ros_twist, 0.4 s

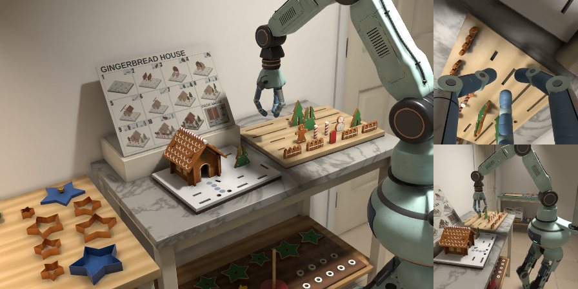R 413 -237 1017, -2 4 -100, 78 -63 -4, 28, tips 0 -22 147, 19 11 147, -19 11 147. Camera 101 1226 1628, 30 -85 -44, -95 -31 -5

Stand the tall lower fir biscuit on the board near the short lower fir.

twist: {linear: {x: -0.148, y: -0.252, z: -0.003}, angular: {x: -0.07, y: -0.05, z: -0.11}}
gripper: {position: 0.028}
thumb: {thumb_x: 0.000, thumb_y: 0.000, thumb_z: 0.000}
index: {index_x: 0.000, index_y: 0.000, index_z: 0.000}
middle: {middle_x: 0.000, middle_y: 0.000, middle_z: 0.000}
